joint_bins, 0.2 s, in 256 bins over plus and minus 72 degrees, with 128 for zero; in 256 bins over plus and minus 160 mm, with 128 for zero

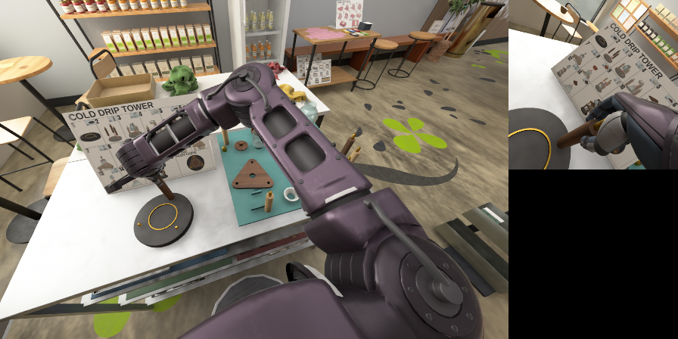R joints 101 6 -115 94 59 -61 92, 529 93 958, 0 0 -100, 99 17 0, 21, tips 12 22 105, 20 55 105, 5 55 105, -8 34 48, -18 34 44. Torso joints 680. Base. Head -28 52. Camera 118 -35 1395, 55 -29 -78, -46 -89 0

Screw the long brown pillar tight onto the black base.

129 136 126 128 136 155 88 91 128 125 128 128 132 128 128 132 128 128 128 130 128 128 129 128 128 128 128 128 128
